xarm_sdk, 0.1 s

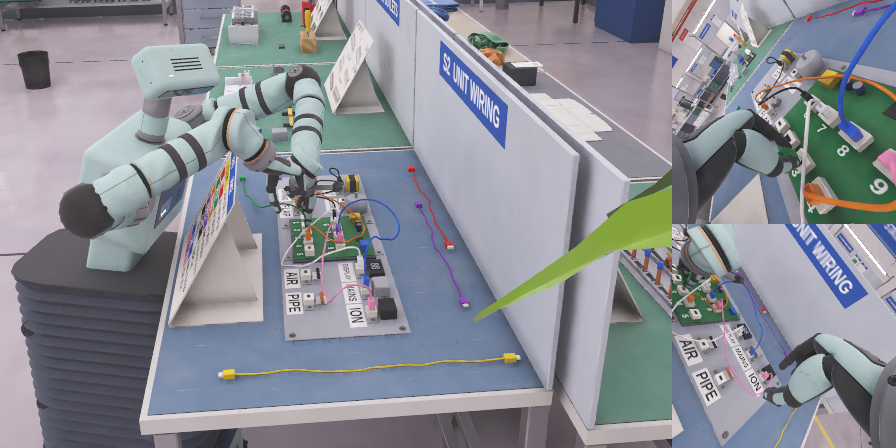R 483 -253 1054, 4 2 -100, 82 57 4, 19, tips 13 17 105, 13 61 105, 5 36 62. L 442 103 859, -1 0 -100, 26 -97 0, 4, tips 13 -28 105, 13 -52 106, 6 -37 55. Base. Camera 820 -1626 1660, -16 89 -42, 99 17 -2
right.set_servo_cartesian([482.9, -252.9, 1054.1, 177.5, 0.3, 125.0])
right.set_gripper_position(199)
right.move_thumb(12.7, 17.3, 104.8)
right.move_index(13.0, 61.1, 105.2)
right.move_middle(5.4, 36.4, 62.2)
left.set_servo_cartesian([441.8, 102.6, 859.4, 180.0, 0.6, 14.8])
left.set_gripper_position(42)
left.move_thumb(12.6, -27.9, 104.5)
left.move_index(12.7, -52.1, 106.0)
left.move_middle(5.6, -37.0, 55.2)
base.move(0.0, 0.0, 0.0)

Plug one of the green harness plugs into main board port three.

right.set_servo_cartesian([482.9, -252.8, 1054.1, 177.5, 0.3, 125.0])
right.set_gripper_position(196)
right.move_thumb(12.9, 17.4, 104.8)
right.move_index(13.0, 61.0, 105.2)
right.move_middle(5.3, 36.5, 61.6)
left.set_servo_cartesian([441.7, 102.4, 855.4, 180.0, 5.0, 14.8])
left.set_gripper_position(0)
left.move_thumb(13.5, -35.3, 102.6)
left.move_index(13.7, -44.3, 104.0)
left.move_middle(5.6, -37.0, 55.3)
base.move(0.1, 0.2, 0.0)
